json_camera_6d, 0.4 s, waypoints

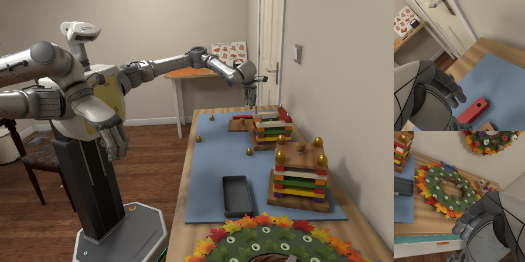R -211 50 647, 8 91 41, 78 20 -59, 30, tips 15 28 134, 25 73 135, 7 74 135, -11 74 132. L 292 -139 1340, 9 91 41, -28 42 -86, 33, tips 15 -26 134, 25 -75 135, 7 -75 135, -12 -76 131. Base. Camera 558, -8 -91 -42
{"right": {"position": [-0.211, 0.050, 0.647], "rotation": [0.617, -0.373, 0.693, 0.782, 0.198, -0.591], "gripper": 0.030, "thumb": [0.015, 0.028, 0.134], "index": [0.025, 0.073, 0.135], "middle": [0.007, 0.074, 0.135], "ring": [-0.011, 0.074, 0.132]}, "left": {"position": [0.292, -0.139, 1.340], "rotation": [0.957, 0.039, -0.289, -0.278, 0.417, -0.865], "gripper": 0.033, "thumb": [0.015, -0.026, 0.134], "index": [0.025, -0.075, 0.135], "middle": [0.007, -0.075, 0.135], "ring": [-0.012, -0.076, 0.131]}, "base": [0.000, 0.000, 0.000]}

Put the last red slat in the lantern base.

{"right": {"position": [-0.211, 0.050, 0.647], "rotation": [0.617, -0.372, 0.693, 0.782, 0.198, -0.591], "gripper": 0.030, "thumb": [0.015, 0.028, 0.134], "index": [0.025, 0.073, 0.135], "middle": [0.007, 0.074, 0.135], "ring": [-0.011, 0.074, 0.132]}, "left": {"position": [0.283, -0.112, 1.392], "rotation": [0.989, -0.019, -0.150, -0.128, 0.419, -0.899], "gripper": 0.033, "thumb": [0.015, -0.026, 0.135], "index": [0.025, -0.075, 0.135], "middle": [0.007, -0.075, 0.135], "ring": [-0.011, -0.076, 0.131]}, "base": [0.000, 0.000, 0.000]}
